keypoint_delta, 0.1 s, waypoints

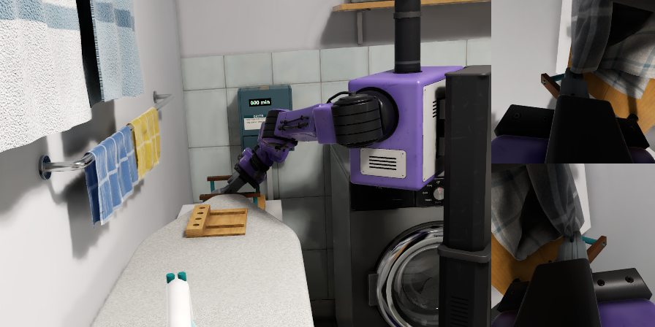R -80 512 1894, -76 65 0, -65 -76 3, 4. L -87 510 1767, -75 66 10, 66 75 -3, 2. Base. Camera 612, -2 23 97, 100 7 0

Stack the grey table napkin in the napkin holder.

R514506504511510489503505489 L517511499498497499504504499 B500500499
